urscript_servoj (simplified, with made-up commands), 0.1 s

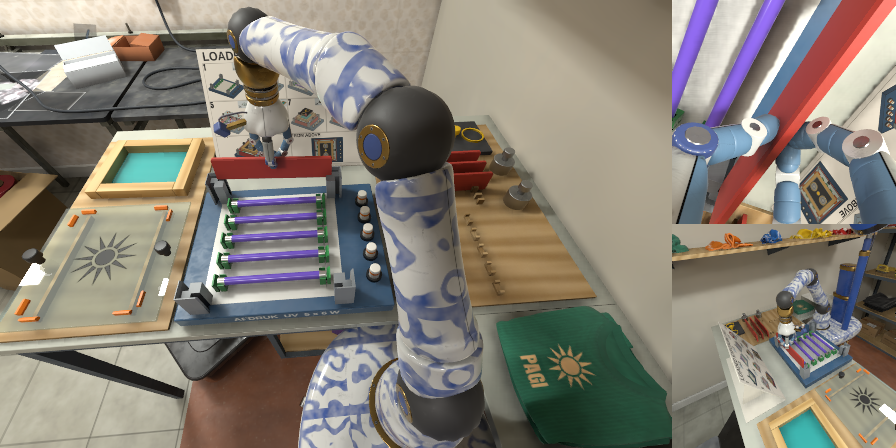R joints -11 31 25 68 -11 81 33, 534 241 141, 2 4 -100, 100 1 2, 3, tips 0 -11 144, 4 7 142, -5 7 142. Torso joints 364. Base. Head -5 53. Camera 14 145 580, 60 -5 -80, -9 -100 0
servoj([-0.1957, 0.5448, 0.4295, 1.1889, -0.1921, 1.4123, 0.5797])
rq_move(250)
set_thumb([0.000, -0.011, 0.144])
set_index([0.004, 0.007, 0.142])
set_middle([-0.005, 0.007, 0.142])
set_torso([0.364])
set_base([0.000, 0.000, 0.0000])
set_head([-0.0857, 0.9260])

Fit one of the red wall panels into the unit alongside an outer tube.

servoj([-0.2059, 0.5530, 0.4229, 1.2010, -0.2037, 1.4014, 0.5879])
rq_move(165)
set_thumb([0.000, 0.026, 0.111])
set_index([-0.032, -0.018, 0.094])
set_middle([0.032, -0.018, 0.094])
set_head([-0.0882, 0.9257])
